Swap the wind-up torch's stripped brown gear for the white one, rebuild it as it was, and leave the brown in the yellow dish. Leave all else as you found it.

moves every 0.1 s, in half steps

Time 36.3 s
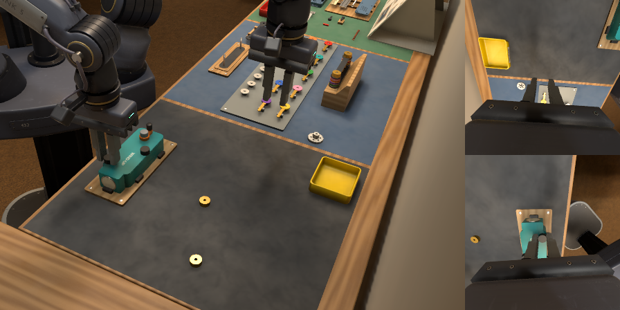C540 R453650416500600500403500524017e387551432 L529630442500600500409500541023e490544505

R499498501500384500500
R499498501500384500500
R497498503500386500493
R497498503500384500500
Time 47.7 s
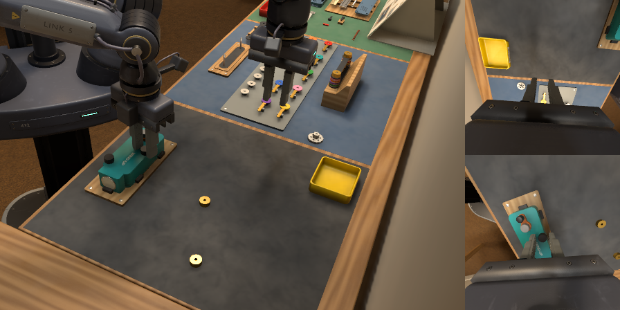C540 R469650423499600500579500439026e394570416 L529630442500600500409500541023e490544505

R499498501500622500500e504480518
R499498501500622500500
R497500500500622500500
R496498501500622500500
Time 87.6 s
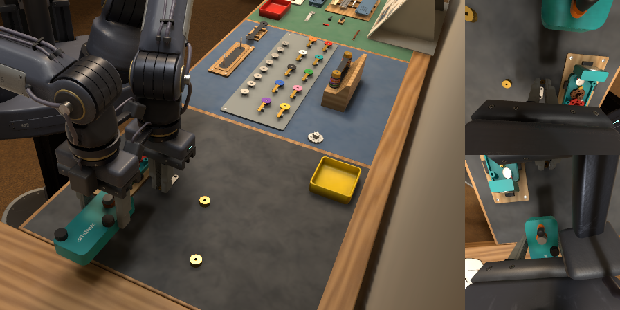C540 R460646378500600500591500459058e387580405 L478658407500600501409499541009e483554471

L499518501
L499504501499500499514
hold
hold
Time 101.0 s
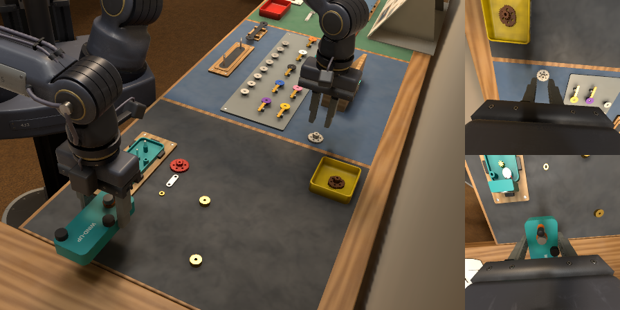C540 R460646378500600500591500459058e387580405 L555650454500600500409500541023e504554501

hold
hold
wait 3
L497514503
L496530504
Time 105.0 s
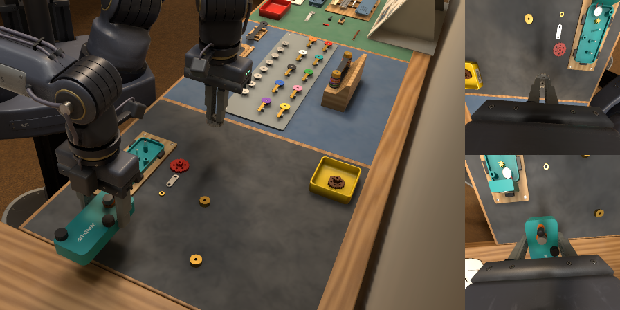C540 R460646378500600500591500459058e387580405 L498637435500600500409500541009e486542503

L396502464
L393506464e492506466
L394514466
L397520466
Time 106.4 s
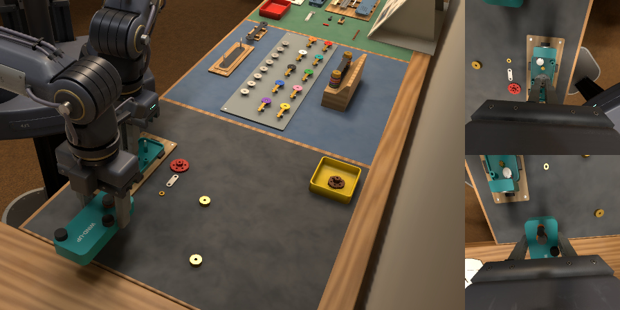C540 R460646378500600500591500459058e387580405 L462648422500600500409500541009e480545484

hold
hold
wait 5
L500502503
L500504503
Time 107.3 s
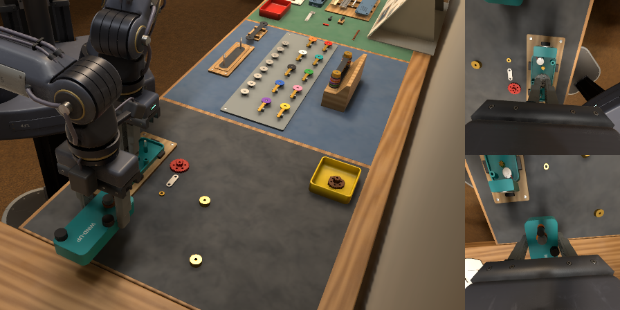C540 R460646378500600500591500459058e387580405 L462649422500600500409500541009e480545484

L499506501
L499504501
L499504501
L500504500
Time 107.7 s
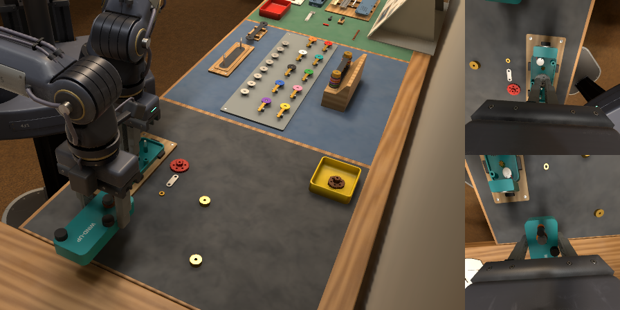C540 R460646378500600500591500459058e387580405 L462650422500600500409500541009e480546483

L499506501
L499508501
L499510501
L500510503
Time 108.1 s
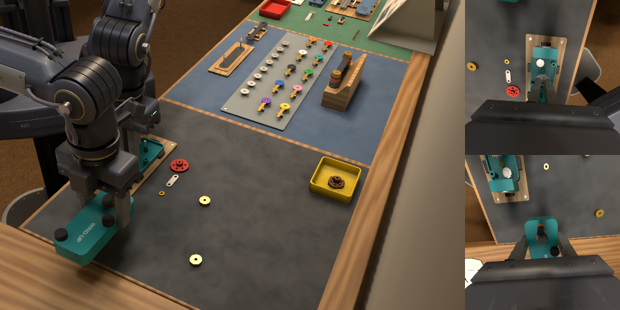C540 R460646378500600500591500459058e387580405 L462652422500600500409500541009e480546482

L500510503
L499510501
L499510501
L499510501
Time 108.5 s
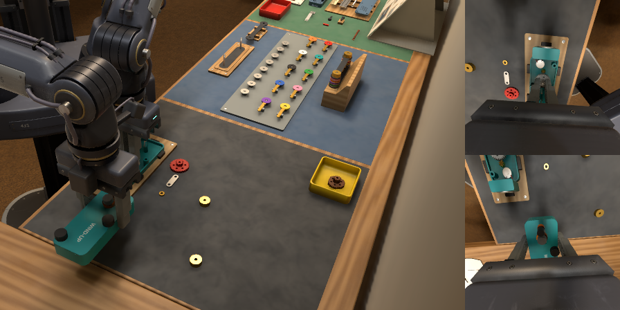C540 R460646378500600500591500459058e387580405 L462654422500600500409500541009e481547481

L499510501
L499508501
hold
hold
hold
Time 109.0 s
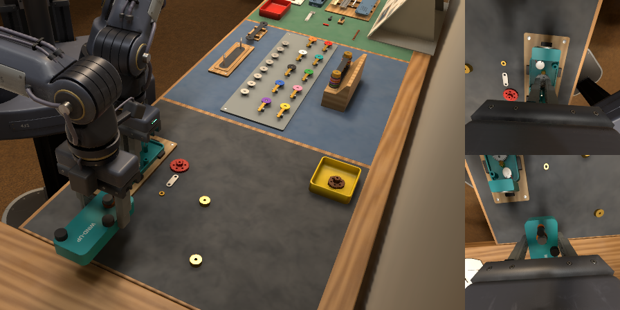C540 R460646378500600500591500459058e387580405 L462656422500600500409500541009e481547480

L499498501499500499514
hold
hold
hold
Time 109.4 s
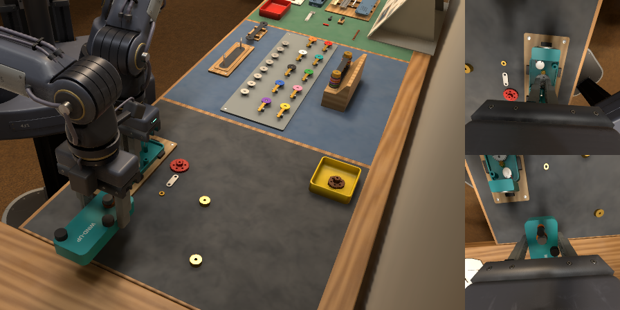C540 R460646378500600500591500459058e387580405 L462656422500600500409500541009e480547480

hold
hold
L501484501
L503458503
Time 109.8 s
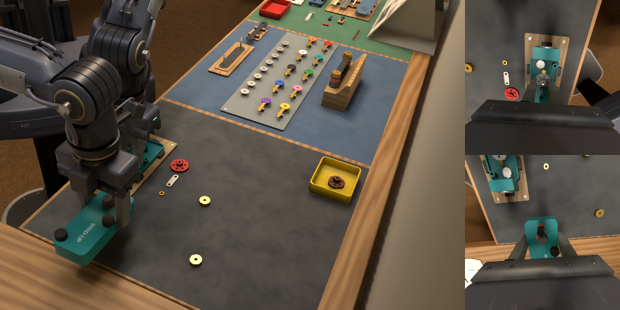C540 R460646378500600500591500459058e387580405 L462655422500600500409500541023e480547481

L525448506
L561462514
L586480517
L587494518
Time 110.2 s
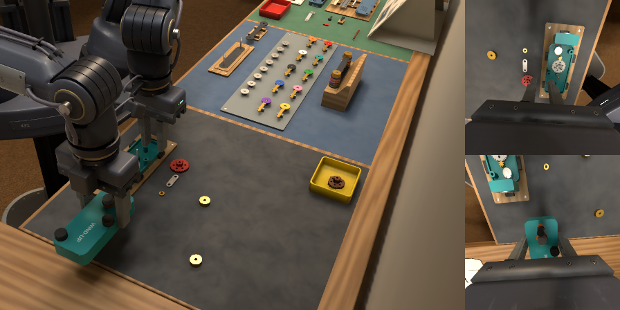C540 R460646378500600500591500459058e387580405 L476647424500600500409500541023e483545489

L573506515
L547516511
L523516506
L506508503
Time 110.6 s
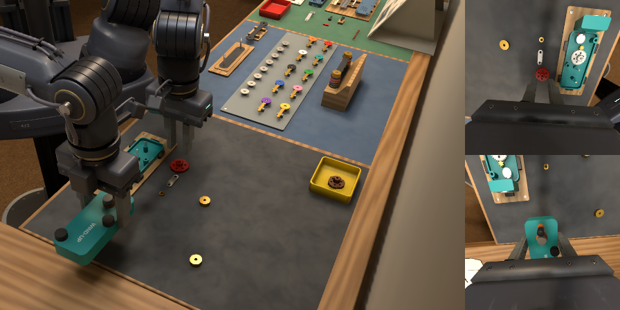C540 R460646378500600500591500459058e387580405 L485650426500600500409500541023e487546491

hold
hold
hold
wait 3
L499516501
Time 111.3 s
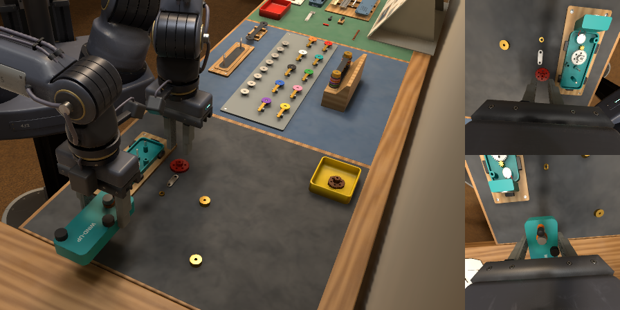C540 R460646378500600500591500459058e387580405 L485650426500600500409500541023e487546491

L500532500
L500532500
L499526501500502500500
L497520503
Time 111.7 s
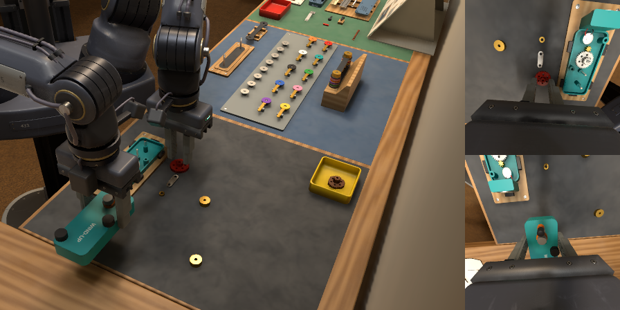C540 R460646378500600500591500459058e387580405 L485656426500600500409500542023e488548487

L499518501
hold
hold
L499498501
L499498501500500500485
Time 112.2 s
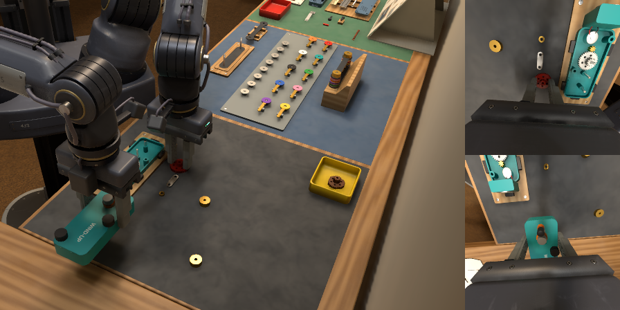C540 R460646378500600500591500459058e387580405 L485659426500600500409500542023e488549486

hold
hold
hold
L499500501500500500497
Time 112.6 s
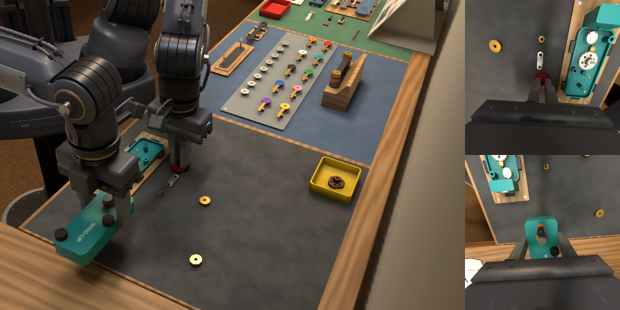C540 R460646378500600500591500459058e387580405 L485659426500600500409500542010e488549485

hold
L499498501500500500497
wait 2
L499468501
L493438501
L465430504
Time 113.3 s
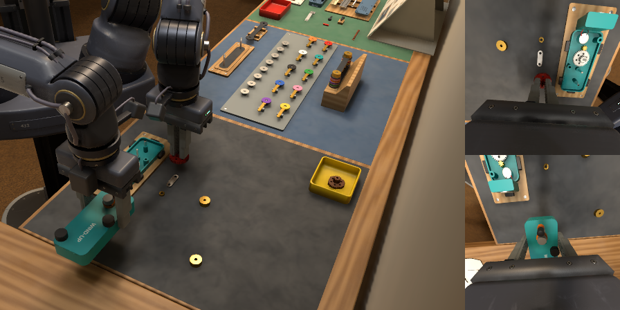C540 R460646378500600500591500459058e387580405 L484651426500600500409500542010e487547489

L433446506
L416472506
L416494506
L436510506
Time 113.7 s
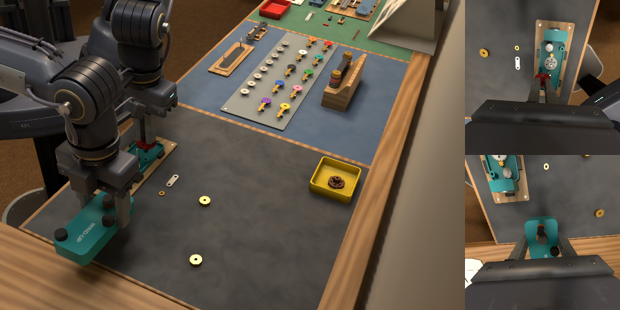C540 R460646378500600500591500459058e387580405 L467646427500600500409500542010e482543491

L463518505500498500500
L483514503
L496506501
hold
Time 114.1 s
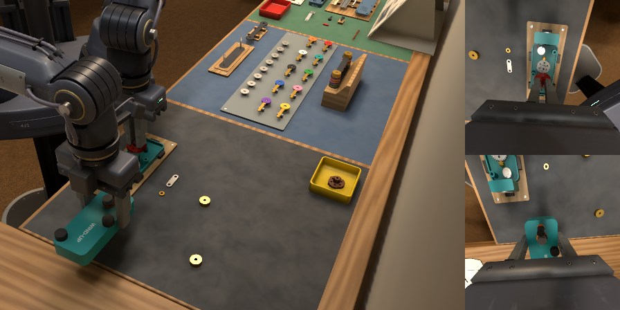C540 R460646378500600500591500459058e387580405 L464649427500600500409500541010e481544489

hold
L499498501
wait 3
L499502501
L499504501
L499504501
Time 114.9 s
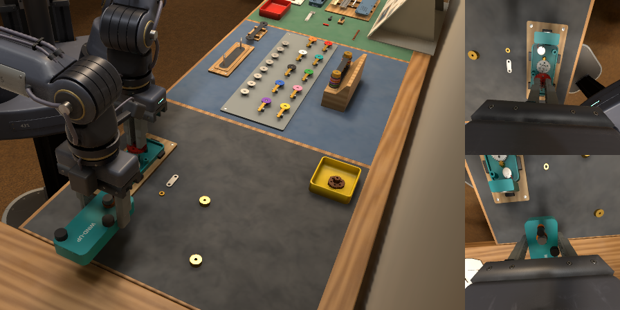C540 R460646378500600500591500459058e387580405 L464649427500600500409500541010e481544488

L499504501
L499506501
L499506501
L499506501
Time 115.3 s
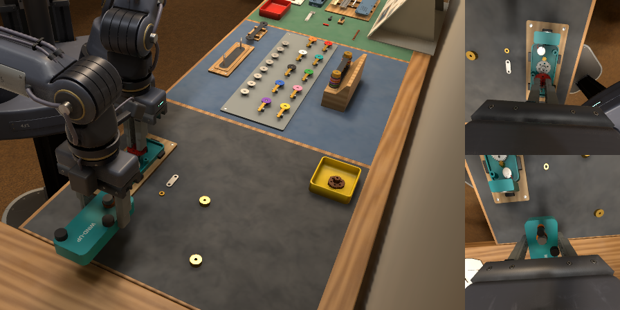C540 R460646378500600500591500459058e387580405 L464651427500600500409500541010e481544487

L499506501
L499508501
L499510501
L499510501
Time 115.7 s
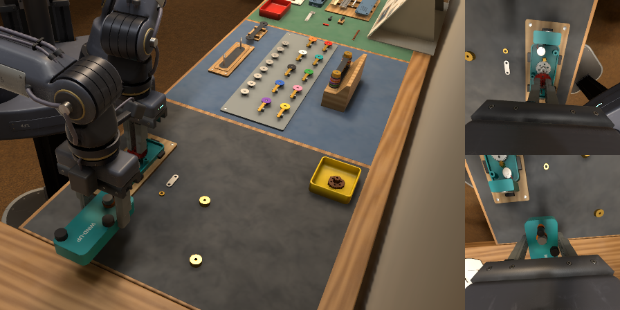C540 R460646378500600500591500459058e387580405 L464652427500600500409500541010e481545486

L499508501
L499508501
L499506501
hold
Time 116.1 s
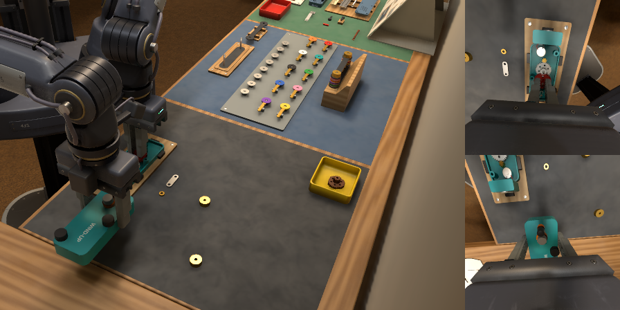C540 R460646378500600500591500459058e387580405 L464655427500600500409500541010e481545485

hold
L499498501500500500513
hold
hold
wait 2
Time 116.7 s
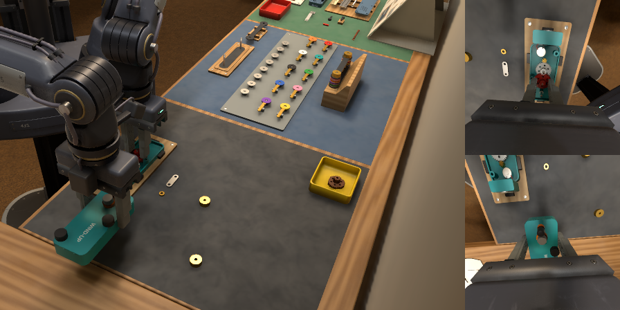C540 R460646378500600500591500459058e387580405 L464654427500600500409500541023e481545485

hold
L499496501
L504472496
L512450483
L529458455
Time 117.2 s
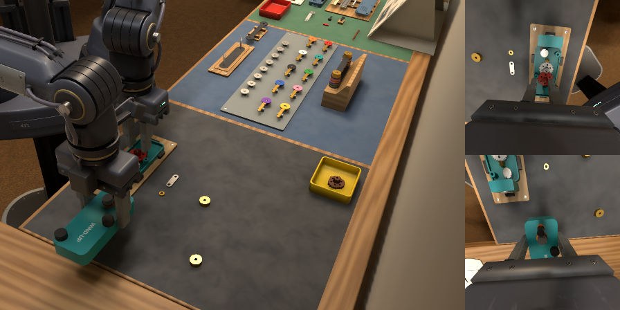C540 R460646378500600500591500459058e387580405 L465649426500600500409500541023e481544487

L546482430
L555498419
L552506424
L535520450
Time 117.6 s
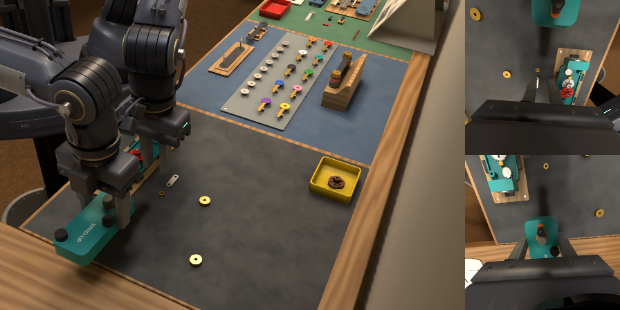C540 R460646378500600500591500459058e387580405 L477648408500600501409499541023e484550478

L516528476
L503518494
L500506500
hold
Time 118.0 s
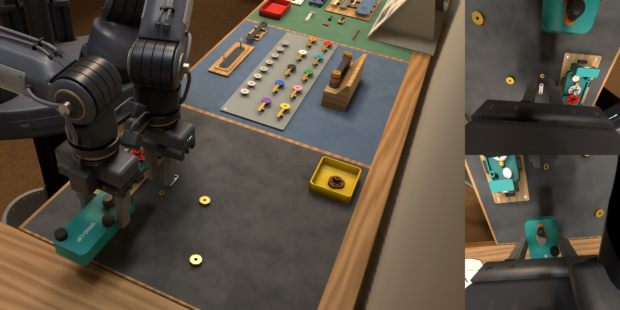C540 R460646378500600500591500459058e387580405 L478652407500600500409500541023e485553474

hold
hold
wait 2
L499520501
L499540501
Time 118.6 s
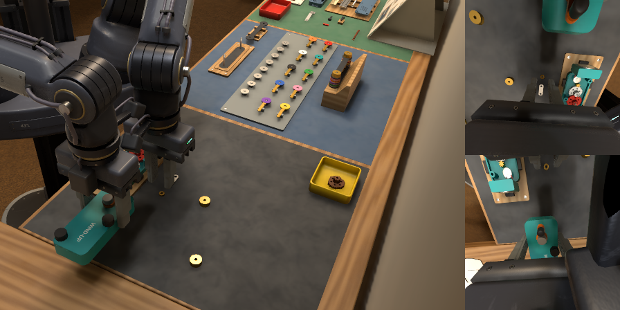C540 R460646378500600500591500459058e387580405 L478655407500600500409500541023e485553473

L499544501
L499532501
L499516501
hold
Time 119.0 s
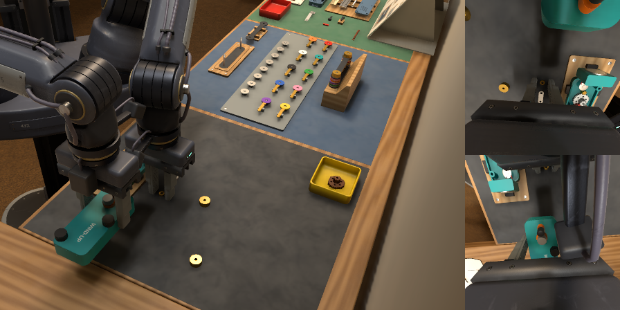C540 R460646378500600500591500459058e387580405 L478661407500600500409500541023e486556470

L499498501
L499498501500502500485
hold
hold
hold
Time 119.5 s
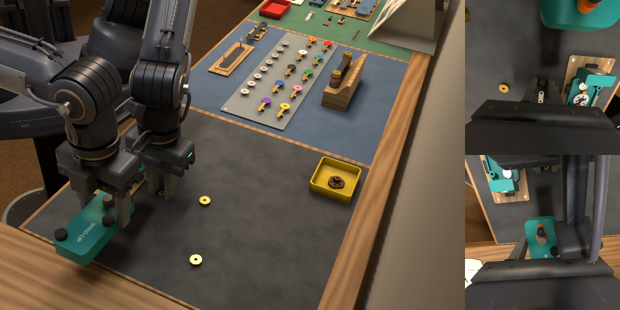C540 R460646378500600500591500459058e387580405 L478661407500600500409500542023e486556470

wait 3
L499498501500500500497
hold
hold
L499474501
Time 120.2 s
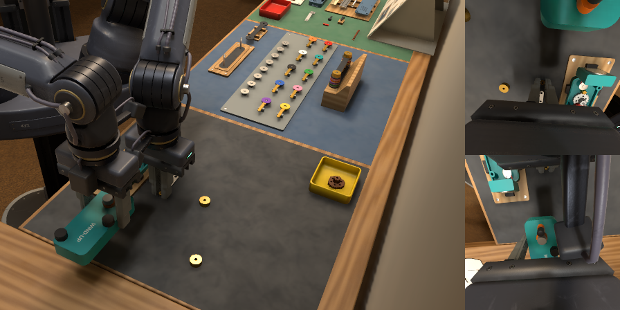C540 R460646378500600500591500459058e387580405 L478660407500600501409500542009e486556470

L497450503
L486436514
L471438528
L453460543500498500500
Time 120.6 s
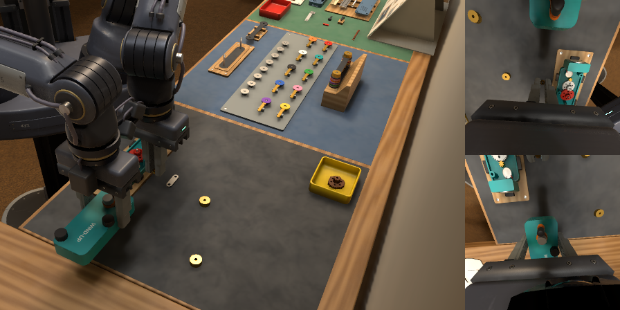C540 R460646378500600500591500459058e387580405 L475649409500600500409500542009e484551477

L440484556
L440500556
L451504545
L467512529500500500500
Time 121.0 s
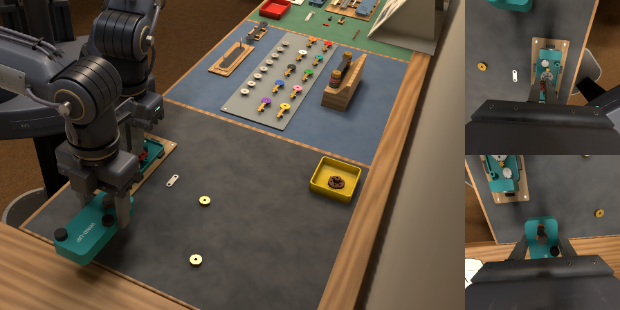C540 R460646378500600500591500459058e387580405 L463648421500600500409500541009e480546483

L483518517
L493514510
hold
hold
L499498501
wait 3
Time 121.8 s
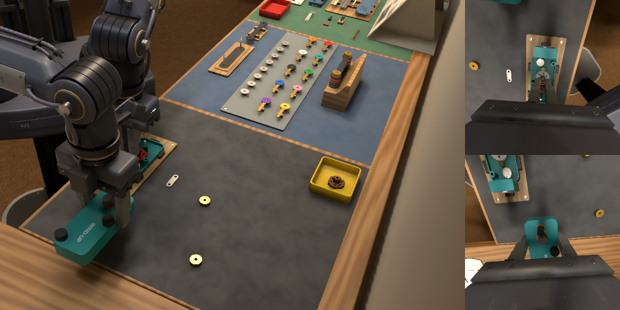C540 R460646378500600500591500459058e387580405 L462650422500600500409500541009e480545483

hold
L499500501
L499502501
L499504501
L499504501
L499504501
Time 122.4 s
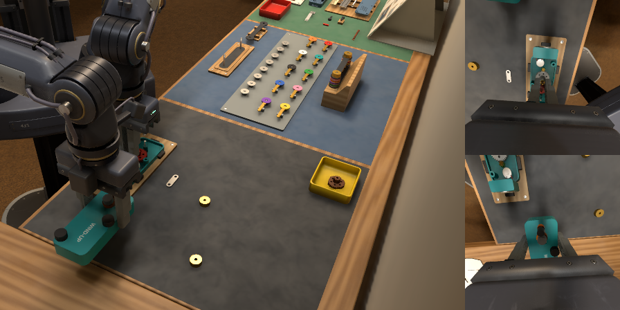C540 R460646378500600500591500459058e387580405 L462651422500600500409500541009e480546482

L499506501
L499506501
L499506501
L499506501
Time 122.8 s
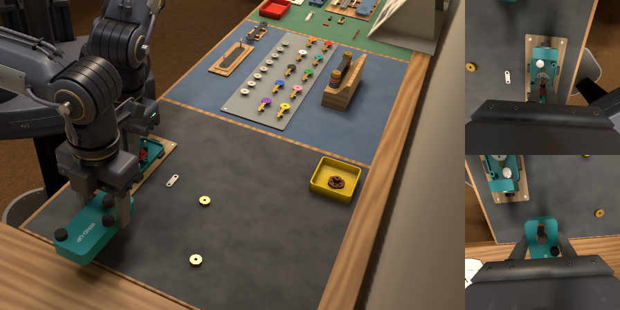C540 R460646378500600500591500459058e387580405 L462653422500600500409500541009e480546481

L499508501
L499506501
hold
hold
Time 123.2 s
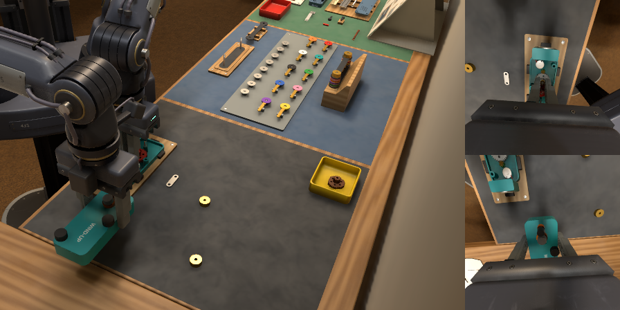C540 R460646378500600500591500459058e387580405 L462654422500600500409500541009e480547481

L499498501500500500514
hold
hold
hold
hold
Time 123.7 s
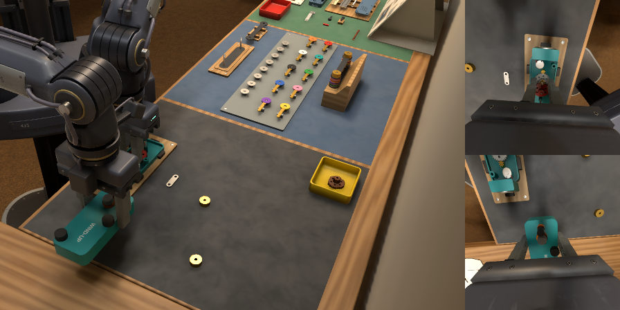C540 R460646378500600500591500459058e387580405 L462654422500600500409500541023e480547481

hold
L501496501
L506476500
L516456496
L545460487
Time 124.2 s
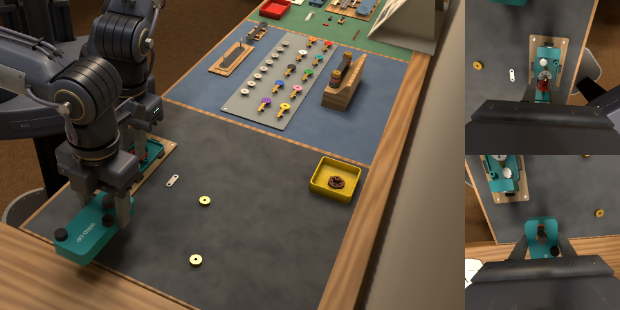C540 R460646378500600500591500459058e387580405 L464648421500600500409500541023e480545483

L572480477
L581498474e534518492
L572508477
L547520485
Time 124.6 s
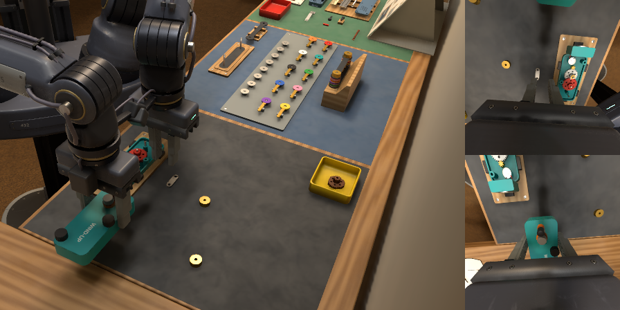C540 R460646378500600500591500459058e387580405 L480649416500600500409499541023e486548483

L523526495
L506518500
hold
hold
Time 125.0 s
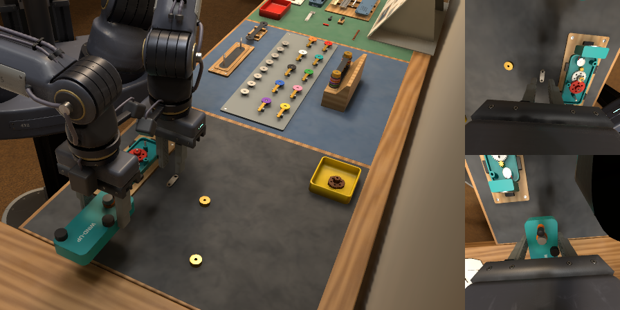C540 R460646378500600500591500459058e387580405 L482652415500600500409500541023e487550481

hold
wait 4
L499514499
L499530499500502500500
L499534499
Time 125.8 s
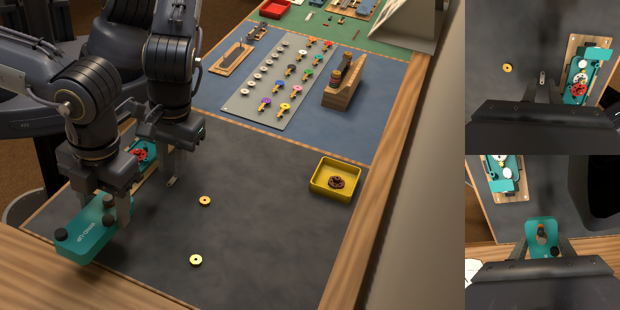C540 R460646378500600500591500459058e387580405 L482655415500600500409500542023e488551479

L499526501
L499522501
L499518501
L499510501
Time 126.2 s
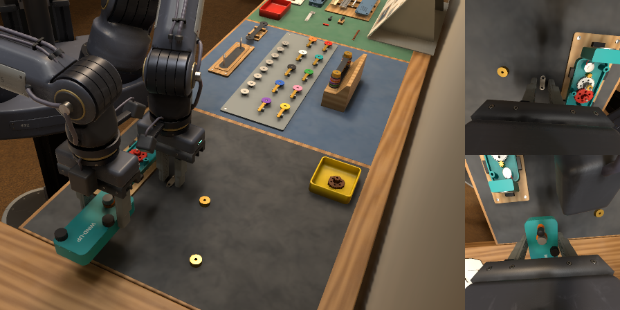C540 R460646378500600500591500459058e387580405 L482660415500600500409500542023e488553476

hold
hold
L499498501499500499485
hold
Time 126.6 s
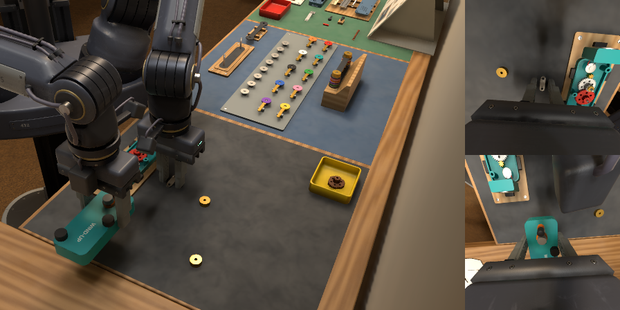C540 R460646378500600500591500459058e387580405 L482661415500600500409500542023e488553476

hold
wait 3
L499498501500500500497
hold
hold
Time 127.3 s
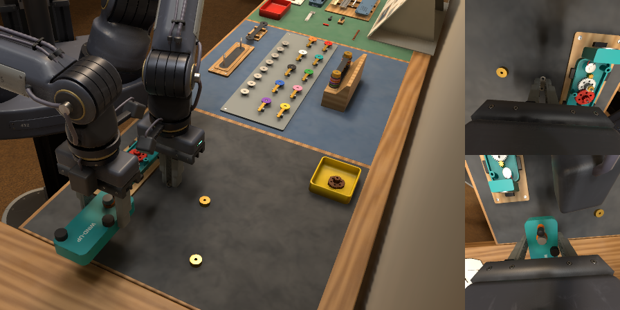C540 R460646378500600500591500459058e387580405 L482661415500600500409500542010e488553476

L499466501
L493436504
L466432516
L437448530
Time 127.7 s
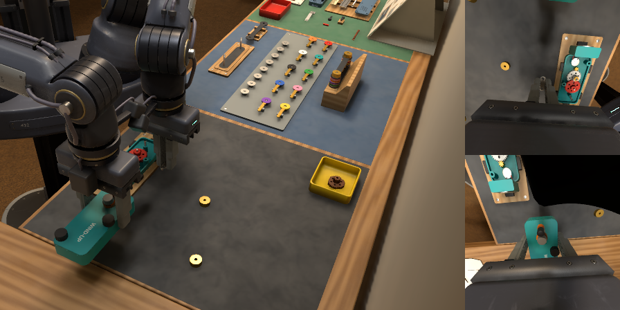C540 R460646378500600500591500459058e387580405 L478650417500600500409500542010e486549482

L420472538
L423494538
L442510529
L466518516501498501500
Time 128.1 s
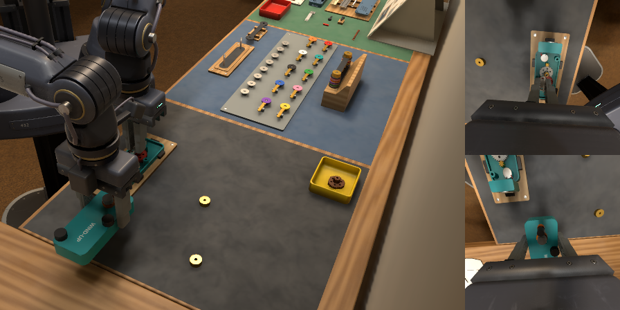C540 R460646378500600500591500459058e387580405 L464649423500600500409501542010e481545485

L483516508
hold
hold
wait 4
L500500503
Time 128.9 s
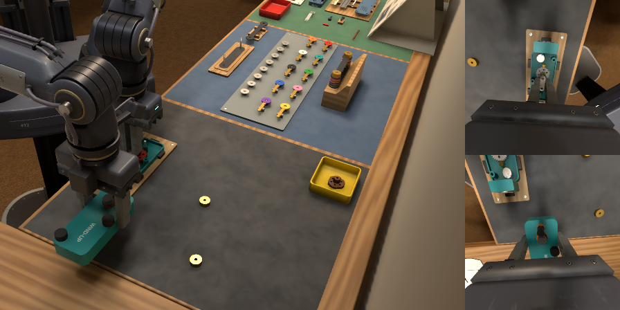C540 R460646378500600500591500459058e387580405 L463651424500600500409500541010e481545484

L500502503
L500504503
L499504501
L499504501
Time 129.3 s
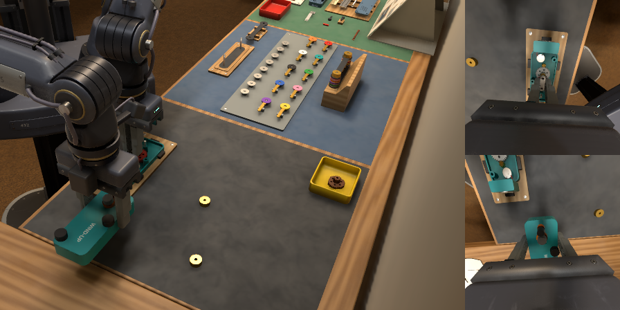C540 R460646378500600500591500459058e387580405 L463652424500600500409500541010e481545484

L499504501
L499506501
L499506501
L499506501
